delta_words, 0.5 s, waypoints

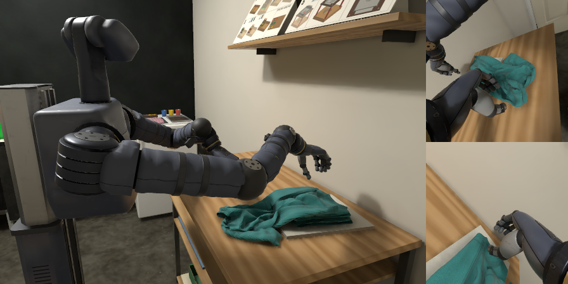R 362 363 929, 32 95 7, 79 -31 53, 40, tips 15 19 124, 21 74 125, 4 74 125, -13 75 121, -28 77 109. L 49 392 879, 5 100 1, -85 4 52, 40, tips 15 -19 125, 21 -74 126, 4 -74 125, -12 -75 122, -28 -77 110. Base. Camera 1300, 0 26 97, 100 1 0

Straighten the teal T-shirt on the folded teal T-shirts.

R right 2 down 9 away 15 tipright 1t500500500m500500500l500500500 L left 2 down 10 near 8 cw 1 close 1t500500500i500500500m500501500r500501500l500500500 B500500500
